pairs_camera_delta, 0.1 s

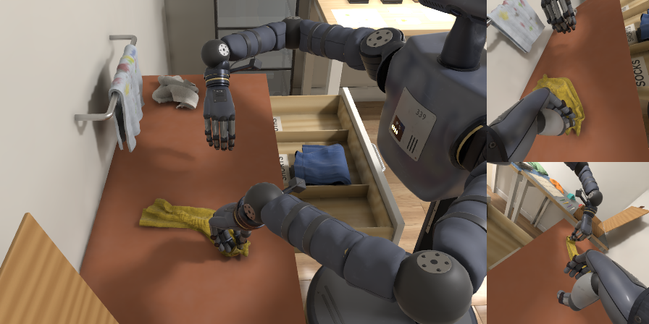R -41 -55 1186, 1 86 52, 12 51 -85, 36, tips 15 21 124, 21 72 125, 4 72 125, -12 73 121, -28 75 109. L -12 174 1002, 3 80 60, 63 45 -63, 0, tips 15 -42 125, 22 -54 127, 3 -49 125, -12 -47 122, -28 -49 110. Base. Camera 1550, 0 -77 -63

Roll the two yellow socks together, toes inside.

R: position x=+0 y=+0 z=+0 thumb thumb_x=+0 thumb_y=+0 thumb_z=+0 index index_x=+0 index_y=+0 index_z=+0 middle middle_x=+0 middle_y=+1 middle_z=+0 ring ring_x=+0 ring_y=-1 ring_z=+0 little little_x=+0 little_y=+0 little_z=+0 | L: position x=-5 y=-10 z=-2 rotation rx=-7.0 ry=+3.9 rz=-4.0 thumb thumb_x=+6 thumb_y=-42 thumb_z=-25 index index_x=-4 index_y=+26 index_z=-13 middle middle_x=+2 middle_y=+11 middle_z=-7 ring ring_x=+0 ring_y=+0 ring_z=+0 little little_x=+0 little_y=+0 little_z=+0
